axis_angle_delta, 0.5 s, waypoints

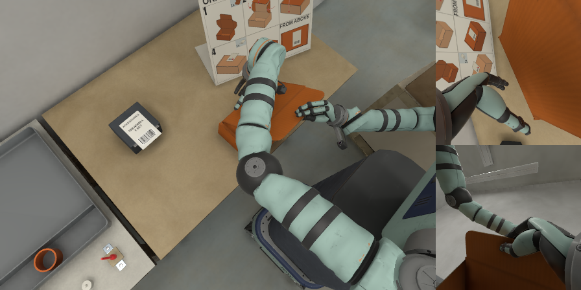R 384 -6 215, 59 80 -13, 21 0 98, 0, tips 14 35 104, 17 46 106, 5 43 104. L 554 49 145, -4 60 -80, -48 69 54, 81, tips 12 10 103, 18 -88 104, 3 -89 105. Base. Camera 329 402 858, 21 -27 -94, -69 -72 5

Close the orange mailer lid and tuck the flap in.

right position: 0.0 0.0 0.0; rotation: -0.40 -0.91 0.12 0.4; thumb: 0.1 2.9 -1.6; index: -0.2 -2.4 -1.2; middle: -0.1 -0.6 -0.4
left position: -0.9 -1.3 -3.5; rotation: -0.40 -0.55 0.73 0.4; thumb: 0.0 0.0 0.0; index: 0.0 0.1 0.0; middle: 0.0 0.0 0.0
base: 0.0 0.0 0.0
